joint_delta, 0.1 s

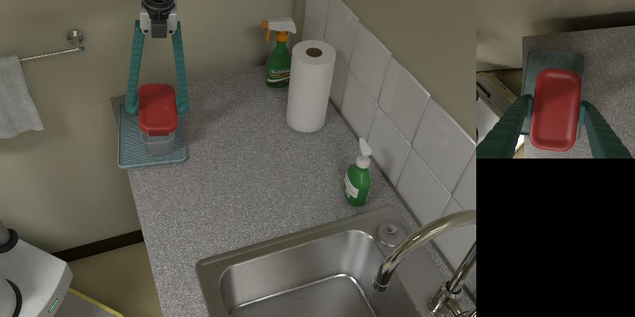R joints -53 6 95 11 83 -73, 363 531 132, -19 5 -98, 81 57 -12, 96. Torso joints 175. Camera 979 -234 955, -31 61 -73, 90 45 0

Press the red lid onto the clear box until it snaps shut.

R500501500501500501488
